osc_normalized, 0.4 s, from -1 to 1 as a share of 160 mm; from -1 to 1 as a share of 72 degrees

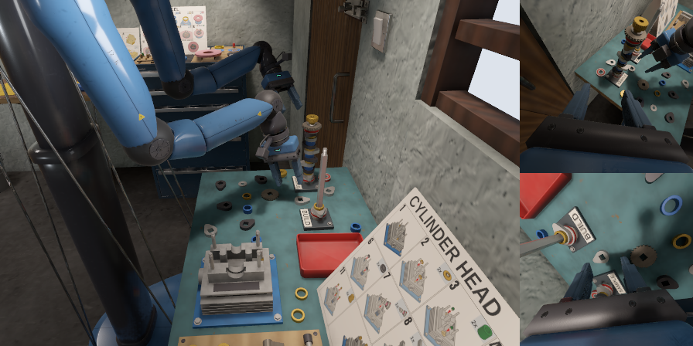R 443 34 80, 26 -9 -96, -91 29 -28, 52. L 464 288 198, 41 -65 -64, -85 -53 0, 58. Base. Camera 365 -721 589, -1 84 -54, 100 -1 -2

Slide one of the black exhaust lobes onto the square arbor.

[-0.099, 0.135, -0.012, 0.190, 0.116, -0.335, -0.11, 0.000, 0.000, 0.000, 0.000, 0.000, 0.000, -0.22, 0.000, 0.000, 0.000]
